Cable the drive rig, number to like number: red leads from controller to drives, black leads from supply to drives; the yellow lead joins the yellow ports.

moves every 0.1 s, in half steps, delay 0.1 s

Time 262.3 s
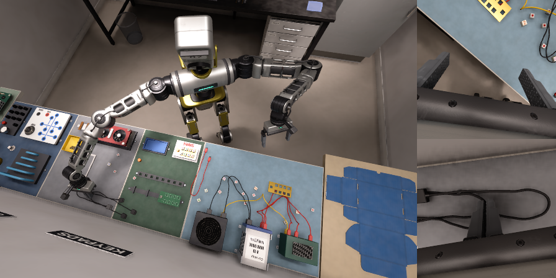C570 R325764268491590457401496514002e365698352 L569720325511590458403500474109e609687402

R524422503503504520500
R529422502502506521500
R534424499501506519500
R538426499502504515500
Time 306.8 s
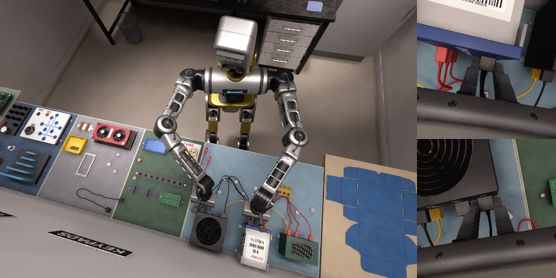C570 R479749251488589457403499524023e445683330 L536742238490590457403500524023e582697319

R496500486496500499500 L497500482495500503500
R498500493501500498500 L498500493498500501500
R500500500502500499500 L500500500498500501500
R499500502 L500500500500500500500
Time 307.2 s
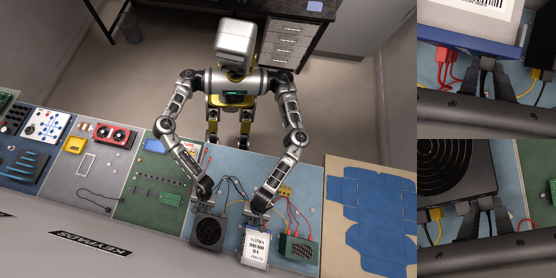C570 R479749251489590457403499524023e444682330 L536742238490590458403500524023e584697319

hold
hold
R499500502500500500510 L500500500500500500510
R499500502500500500505 L499500502500500500505
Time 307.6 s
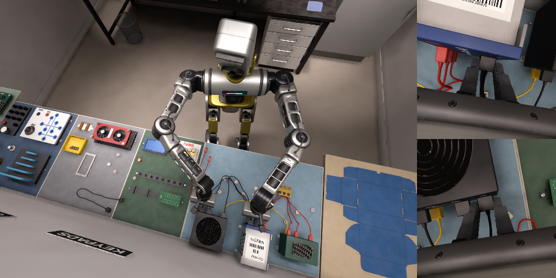C570 R479749251489590457403500524023e443682331 L536742238490590458403500524023e584697319

hold
hold
hold
hold
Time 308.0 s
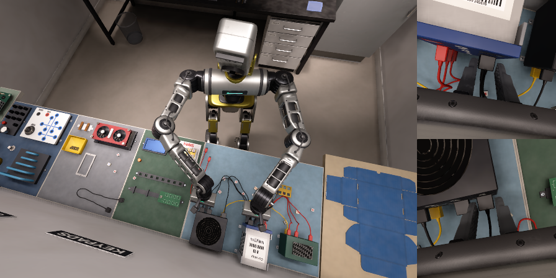C570 R479749252489590457403500524028e443682331 L536742238490590458403500524028e584697319

R501492502e501488502 L501492502
R502482507 L502482507
R504466516 L504464516e523476507
R507452527501500498503 L507452527500500500503
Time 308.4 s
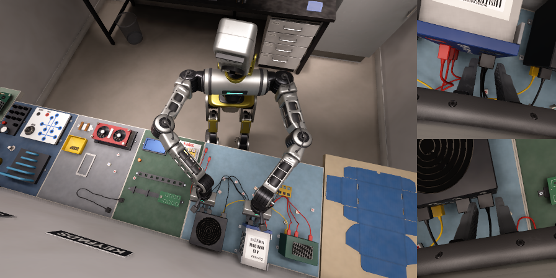C570 R480747253489590457403500524028e443680331 L536739239490590458403500524028e585696320

R508438544 L512440543
R506434558500498500515 L518436559500498500515
R494444565502496501500e460456536 L532450574500496500500
R482462570502492501519e450464544 L544472584502492501519
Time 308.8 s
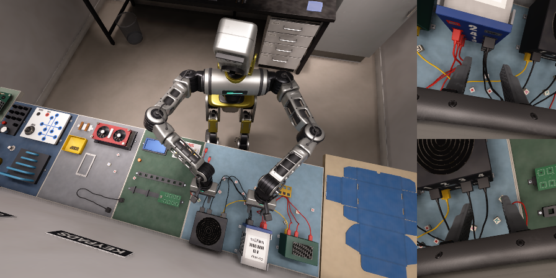C570 R481733263490590457403500523045e438671336 L540726250490590457403500523045e595689322

R472474573500490500500e440476547 L553488589502490501500
R467480576500490500518e437484550 L555494589500490500518
R465482575502490501500e441488553 L557498592500488500500
R466482573502488501519 L557498592502488501519e571498548
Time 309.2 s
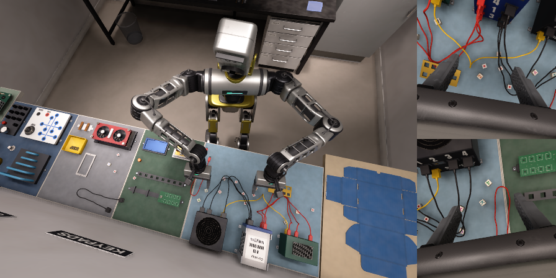C570 R475727280493590456401500516082e425665347 L551723269493589456401500516082e614688329

R466482573502488501500 L557498592502488501500e568492553
R467482571502490501509 L555498589502490499509e561496553
R475486557500492500500 L544498571502492499500
R482492539500494500500 L530498548502494501500
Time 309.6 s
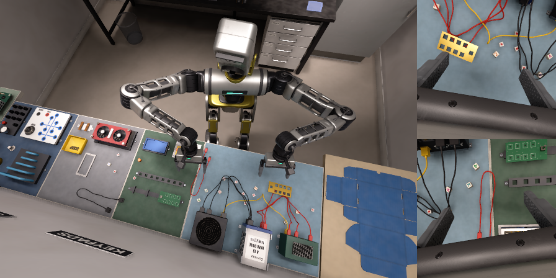C570 R468723295497590456400500508110e413665360 L563723289497590456400500508110e629687340

R491496518 L516502523
hold
L500500500
hold
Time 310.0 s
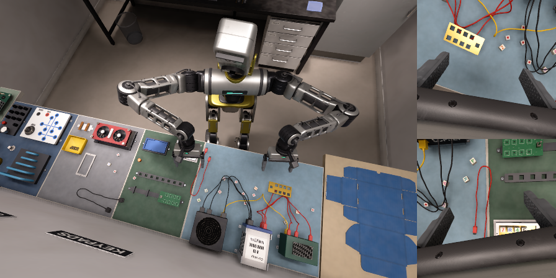C570 R466722299498590456400500506110e409666364 L566723293497590456400500506110e633688345

hold
B500500504
B499500510
B499500516
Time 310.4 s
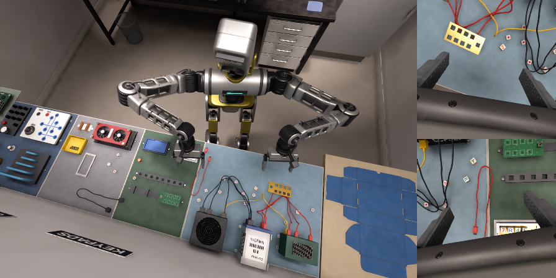C570 R467722298498590456400500505110e409666364 L567722293498590456400500505110e633688345

B498500523
L502500501 B498500530
R502500501 B498500536
L502500501500498500500 B497500542
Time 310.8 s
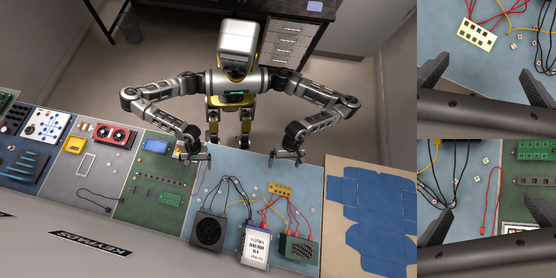C570 R476722295501590456400500497110e412666357 L576722298501590456400500498110e637688353

B497500548
R502500501 B496500553
B496500558
B496499563
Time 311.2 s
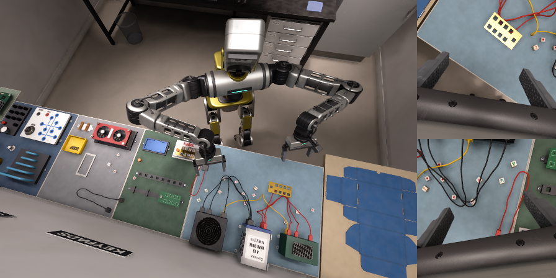C570 R494723291508590457402500482110e421666343 L593723309508590457402500482110e644688372

B496499567
B495500571
L501500502 B495500574
R502500501 B495500577
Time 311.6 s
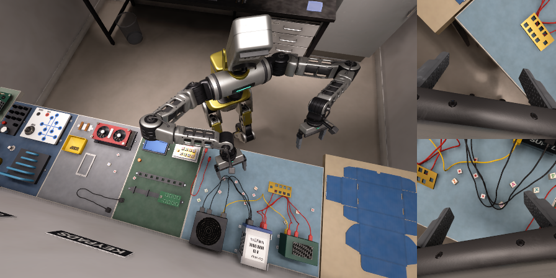C570 R520723290517590459408500462110e437666325 L612722328517590460408500461110e649688399

L500500500 B495500580
B494499582
B494499582
B494500583
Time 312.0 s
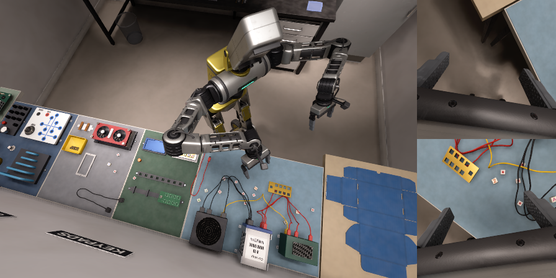C570 R549723295526590465420500440110e460666309 L629723355526590465420500440110e648688433

B495500583
B495499583
B494499582
B494500580
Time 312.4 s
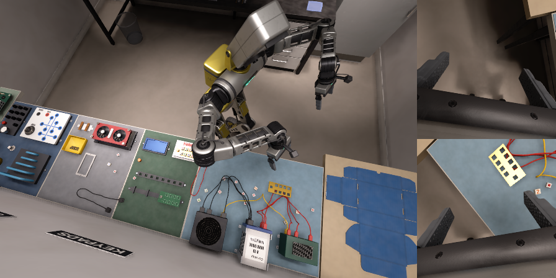C570 R577723308534590473437500422110e487666299 L639723386534590473438500422110e637688466

B495500578
B495500575
B495500572
B495500569
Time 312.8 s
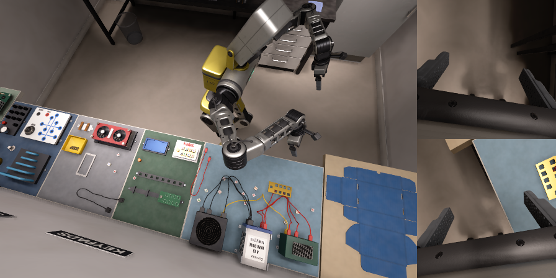C570 R599723326540590481457500409110e514666296 L641723416540590481458500409110e620688494

B496499565
B496499560
B496500555
B497500550
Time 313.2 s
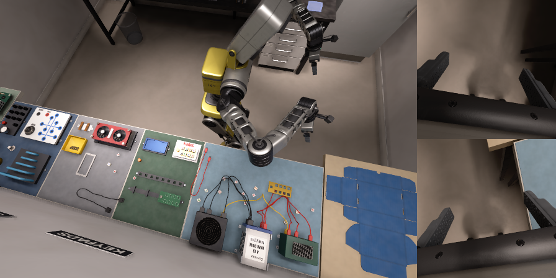C570 R614723344542590489476500403110e537666299 L637723441542590490476500403110e601688514

R500498500 L500500500 B497500544
B497500538
R499500498 L501500498 B498500532
B499500525
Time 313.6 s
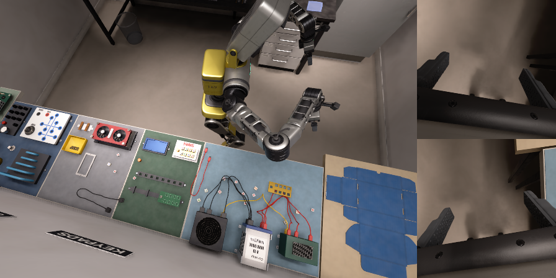C570 R621723358544590495489500401110e552666303 L632722457543590495489500401110e586688525

B499500518
L501500498 B499500512
R499500498 L499500498
B497500498
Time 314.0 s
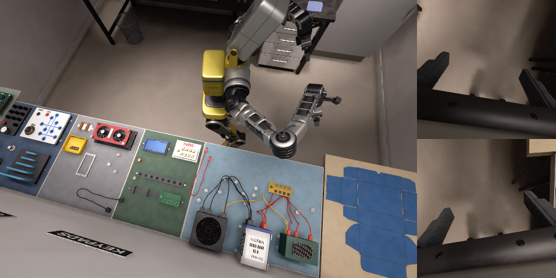C570 R624723363544590497494500400110e559666306 L630723463544590497494500400110e579688529

B490500489
B481500480
B472501472
R496498499 L499498498500502500500 B464501464
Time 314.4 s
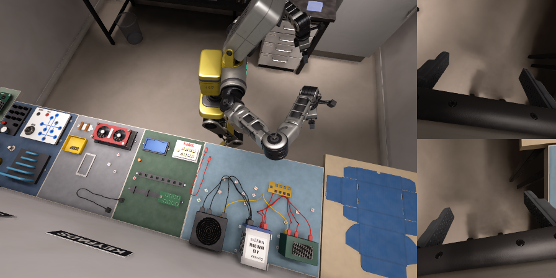C570 R616723359544590495489500401110e551666304 L626723458543590496490500400110e578688527

B457502456
B451502449
R498498499 B445503443
B441503438
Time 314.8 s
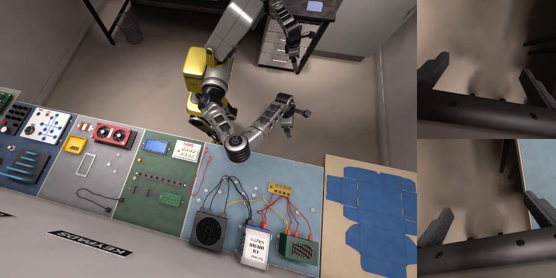C570 R586723347543590489476500403110e517666303 L611723444542590489475500403110e574688520

B437504434
L500500500 B434504431
B431505429
B431505428
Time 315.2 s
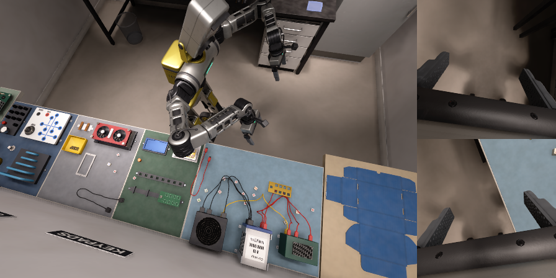C570 R542723338540590481456500410110e466666309 L586723428539590481456500410110e565688510

B431505428
R500500500 L500500500 B433504430
B435504432
B439504436
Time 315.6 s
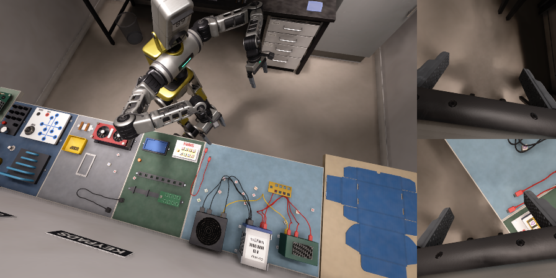C570 R493722339535590473438500422110e413666327 L556723417534590473438500422110e554688502

B443503440
B448502446
R502502499 B454502452
L502500501 B461502460
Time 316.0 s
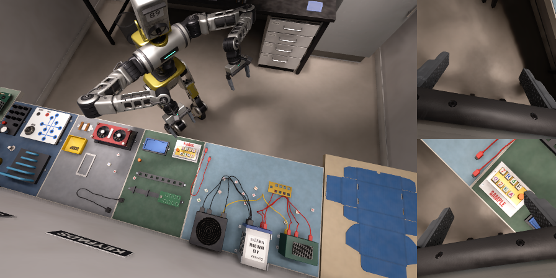C570 R455722348529590467425500434110e372666351 L530722413529590467425500434110e543688497

B469501467
B477500475
R502500499 B485500484
R504500499 L502502501 B493500493
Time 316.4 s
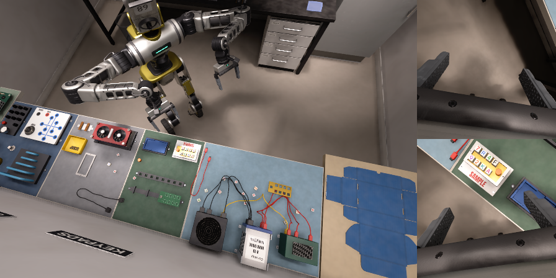C570 R436723355526590464419500441110e352666368 L517722413525590465419500442110e537688495

L504502501 B504500494
B516500485
B529499471
R499504498 B541498459
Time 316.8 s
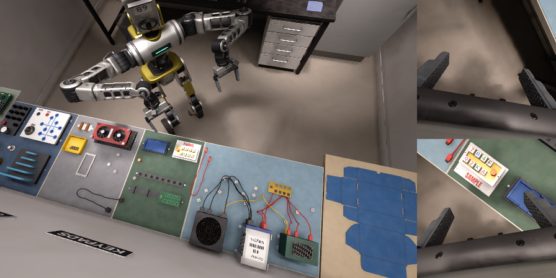C570 R434722351524590463417500444110e349666369 L517722407524590463417500445110e538688491

R499502498 L499502496 B551498449
B557497442
B561497438
R498500499 B562496437
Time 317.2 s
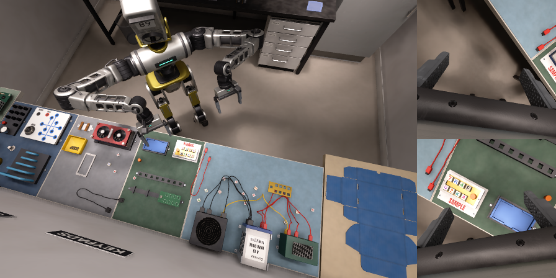C570 R425722329518590460409500459110e345666361 L516723370518590460409500459110e550688453

B560496439
B555497444
B547498452
B537499462
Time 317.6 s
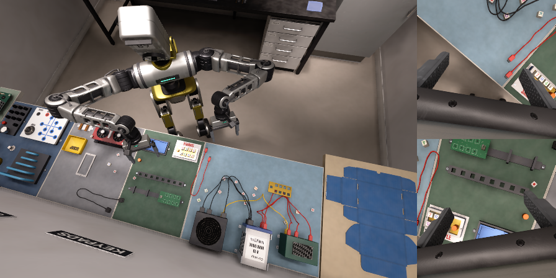C570 R411723306511590458403500476110e338666352 L508723331510590458403500476110e556688405

B526499474
R501500502 B513499486
L501498504
R501498502
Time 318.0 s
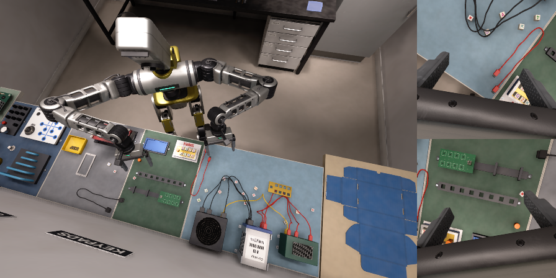C570 R405723298508590457402500482110e334666349 L503723316507590458402500483110e556688382

L501498502
hold
hold
hold
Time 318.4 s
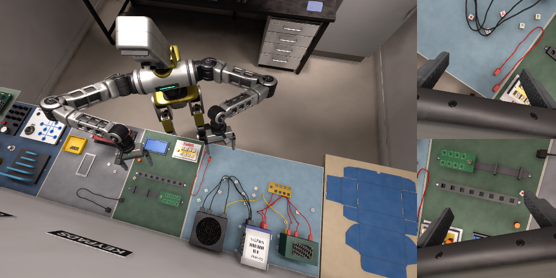C570 R405723299508590457402500482110e334666349 L504723317507590457402500482110e556688383

R498500499
R486504498500502500500 L502500501
R468510495500504500493 L504500501
R443518489500508500500 L505498504
R421524485500510500495 L509498505
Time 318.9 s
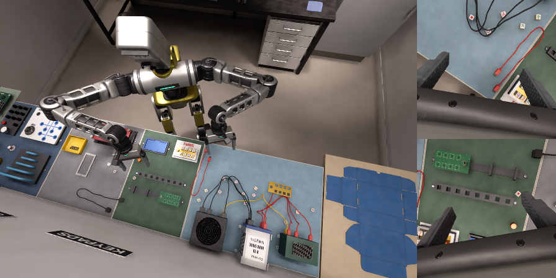C570 R401724298507590457401500484103e332668350 L504722317507590457402500482110e556688383

R409528484502512501500 L511498505
R404530485502514501495e454542543 L511498505
R404532485500514500500e458548544 L512498503
R405530483500514500495e460554545 L512498503
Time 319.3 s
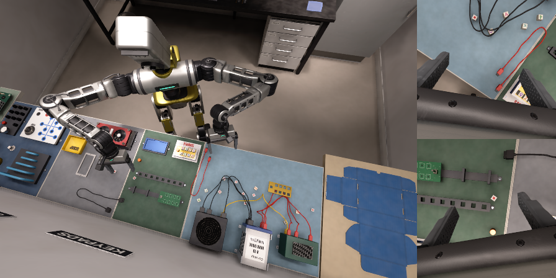C570 R380730295503590457400500494093e321677358 L507722318507590457402500482110e558688385

R403530482500514500500 L511496505
R403530482500514500494 L511496505
R404530485499514502500 L511498505
R404528485499512502495 L511498505
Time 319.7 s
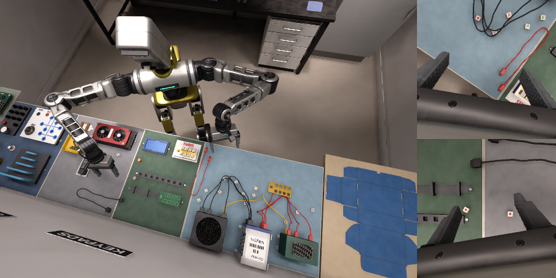C570 R359737291499590457400501504082e313688368 L509721319507590457402500482110e559688387

R405528483500512500500 L511498505
R403528482500514500495 L512498503
R403530482499514502500 L512498503
R405530483499514502495 L511498505
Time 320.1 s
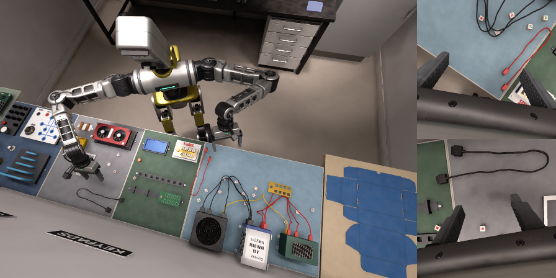C570 R338744287494590457401500514072e310694376 L512721320507590457402500482110e560689390

R405530483500514500500 L511498505
R405528483498514499495 L512498503
R406528485498512501500 L512498503
R415526485499512502500 L511498505
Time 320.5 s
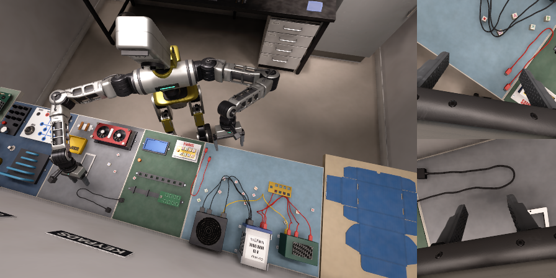C570 R317750284490590458403500524062e310697378 L514720321507590457402500482110e561689392

R437518488500510500500 L507498504
R460512493 L506500502
R480506496499502502500
R494502498499502502497
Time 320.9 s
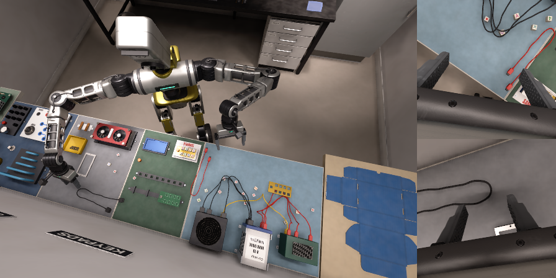C570 R304754282487590458404500529062e310696377 L516720322507590457402500483110e561689394

L500500500
hold
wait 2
R495514490500500500483
R488530478500498500460
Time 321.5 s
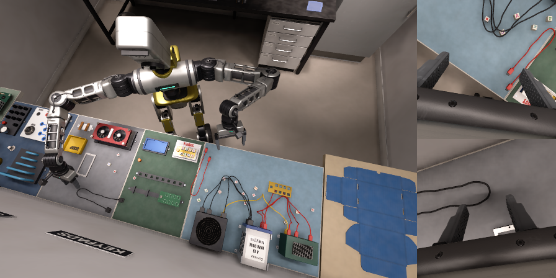C570 R304754282487590458405500530059e310696376 L516720322507590457402500482110e561689394

R484546468500498500474
R483554466498498499495
R488550478
R496540493500500500500
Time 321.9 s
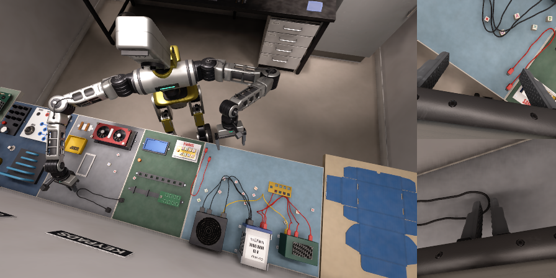C570 R301763275487590458404500529014e313695368 L516720322507590457402500482110e561689394

R500526500
R500514500
R500506500
hold
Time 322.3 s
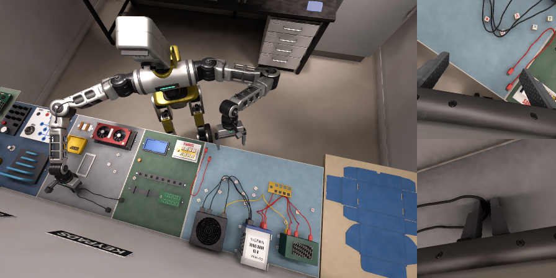C570 R300770274487590458404500529014e314696365 L516720322507590457402500482110e561689394

hold
R500502500500500500486
hold
hold
hold
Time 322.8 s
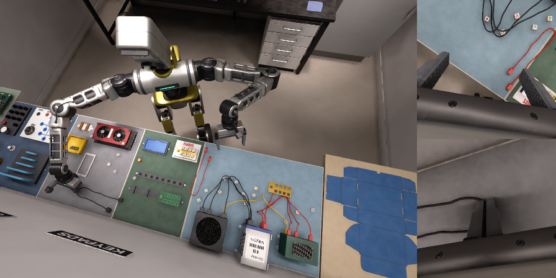C570 R300770274487590458404500529002e314696365 L516720322507590457402500482110e561689394

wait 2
R500496500
R500486500
R502470499501502502500
R505454497501502504500
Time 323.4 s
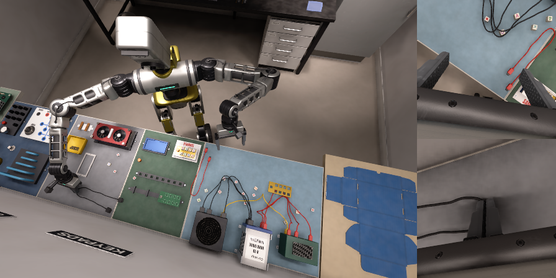C570 R300769274487590458404500529002e314696366 L516720322507590457402500482110e561689394

R512440495502502507500
R521430494504502507500
R528424491504502507500
R532422489502502509500
